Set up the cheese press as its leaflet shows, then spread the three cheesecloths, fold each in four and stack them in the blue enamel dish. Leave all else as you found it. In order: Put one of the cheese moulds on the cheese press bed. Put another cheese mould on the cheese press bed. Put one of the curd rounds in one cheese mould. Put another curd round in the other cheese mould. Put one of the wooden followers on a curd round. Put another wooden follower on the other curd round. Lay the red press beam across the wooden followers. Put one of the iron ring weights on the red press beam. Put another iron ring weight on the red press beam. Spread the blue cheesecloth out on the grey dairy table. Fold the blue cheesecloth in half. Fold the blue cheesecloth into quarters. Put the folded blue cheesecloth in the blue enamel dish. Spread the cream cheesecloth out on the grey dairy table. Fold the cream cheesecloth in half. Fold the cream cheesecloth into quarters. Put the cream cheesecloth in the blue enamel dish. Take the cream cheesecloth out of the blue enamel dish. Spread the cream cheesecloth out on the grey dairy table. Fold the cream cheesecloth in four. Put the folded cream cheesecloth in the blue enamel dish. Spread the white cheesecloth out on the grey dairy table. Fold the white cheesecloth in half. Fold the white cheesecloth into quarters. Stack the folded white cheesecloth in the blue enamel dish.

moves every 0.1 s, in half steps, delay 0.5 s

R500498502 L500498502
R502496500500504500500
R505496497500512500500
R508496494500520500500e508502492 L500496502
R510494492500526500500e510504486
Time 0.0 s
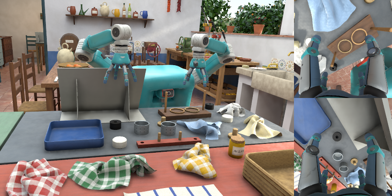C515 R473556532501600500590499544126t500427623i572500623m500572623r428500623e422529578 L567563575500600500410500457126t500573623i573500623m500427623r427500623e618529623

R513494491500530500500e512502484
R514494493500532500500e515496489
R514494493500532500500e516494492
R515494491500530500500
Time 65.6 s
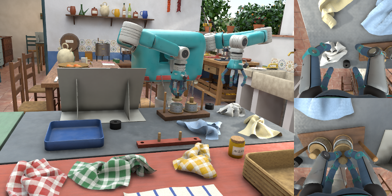C515 R545580572500600500415500552016t500486623i514500623m500516623r484500623e482505543 L616562575500600500448500415079t500547623i546500623m500454623r453500624e669500624

R500516502
R500514502
R500512502
R500508502
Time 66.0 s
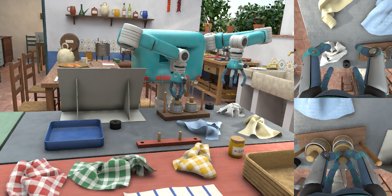C515 R545584572500600500415500553016t500486623i514500623m500516623r484500623e482508543 L616562575500600500448500415079t500547623i546500623m500454623r453500624e669500624

hold
Ri484499491
hold
hold
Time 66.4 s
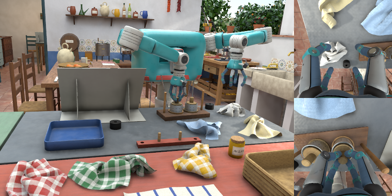C515 R545587572500600500415500553016t500486623i514500623m500516623r484500623e483510543 L616562575500600500448500415079t500547623i546500623m500454623r453500624e669500624

Rt500505497i491500496m500492496r508500496
Rt500500501i499500500m500499500r501500500
Rt500499500i501500500m500501500r499500500
Rt500497500i503500500m500503500r497500500
Rt500496499i504500499m500504499r496500499
Rt500492500i509500500m500508500r492500500
Rt500492500i509500500
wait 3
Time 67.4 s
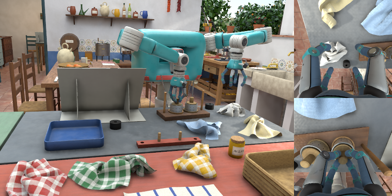C515 R545588572500600500415500552021t500483623i516500623m500518623r482500623e483510543 L616562575500600500448500415079t500547623i546500623m500454623r453500624e669500624

hold
hold
R500476502t500492500i508500500m500508500r492500500
R500454500t500483500i516500500m500517500r484500500
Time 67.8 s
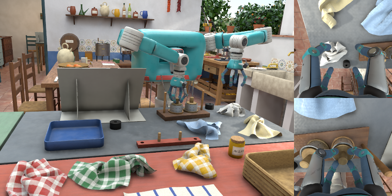C515 R545588572500600500415500552037t500475623i525500623m500525623r475500623e483510543 L616562575500600500448500415079t500547623i546500623m500454623r453500624e669500624

R500430500t500482500i518500500m500518500r482500500
R499416498
R499414485
R498426467
R498454442
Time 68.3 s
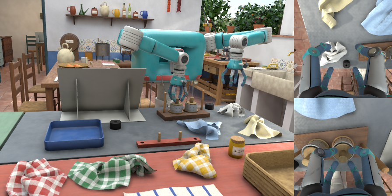C515 R545583572500600500415500553050t500468623i532500623m500531624r469500623e482508543 L616562575500600500448500415079t500547623i546500623m500454623r453500624e669500624

R499484421
R497500411
R495504410e484508498
R493506412
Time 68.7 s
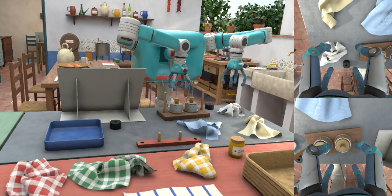C515 R545566569500600500415500552075t500456623i544500623m500544623r456500623e478498544 L616562575500600500448500415079t500547623i546500623m500454623r453500624e669500624

R492508414
R488512413
R484514414
R482516415
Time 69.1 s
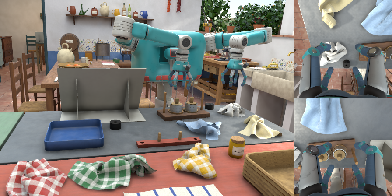C515 R544565550500600501415500552075t500455623i544500623m500544623r456500623e473499544 L616562575500600500448500415079t500547623i546500623m500454623r453500624e669500624

R479516417
R477518418
R474520420
R473520419
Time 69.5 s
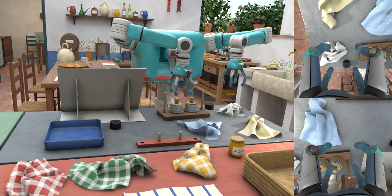C515 R542568531500600501415500552075t500455623i544500623m500544623r456500623e471502543 L616562575500600500448500415079t500547623i546500623m500454623r453500624e669500624

R471520419
R473520419
R474522422498500501500
R475532426
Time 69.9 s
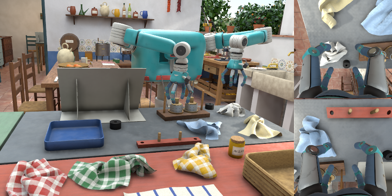C515 R537572513500600501415500552075t500455623i545500623m500544623r456500623e471507543 L616562575500600500448500415079t500547623i546500623m500454623r453500624e669500624

R479544435
R485556459
R492560482
R497552495
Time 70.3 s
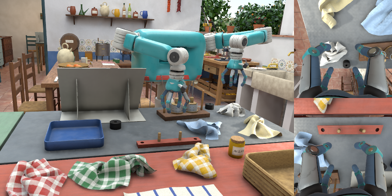C515 R531578495500600501415500552075t500455623i545500623m500544623r456500623e477513542 L616562575500600500448500415079t500547623i546500623m500454623r453500624e669500624

R500538502
R500518502
hold
hold
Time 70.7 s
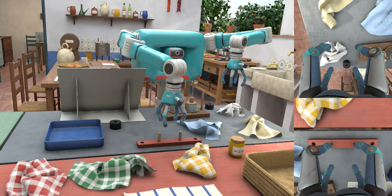C515 R528590486500600501415500552075t500455623i545500623m500544623r456500623e487523544 L616562575500600500448500415079t500547623i546500623m500454623r453500624e669500624

hold
R500506502t500502500i497500500m500497500r503500500
R500516502t500506499i491500499m500491499r509500499
R500528502t500502500i497500500m500497500r503500500
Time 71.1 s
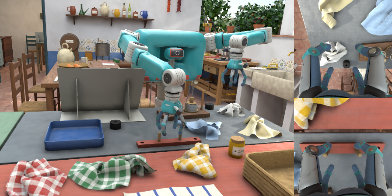C515 R527595485500600500415500552075t500455623i545500623m500544623r456500623e489526545 L616562575500600500448500415079t500547623i546500623m500454623r453500624e669500624

R501532502t500507500i491500499m500491499r509500499
R501534502t500499500i502500500m500503500r497500500
R501530502t500499500r497500500
R501522502e546524522
R499514504e540520520
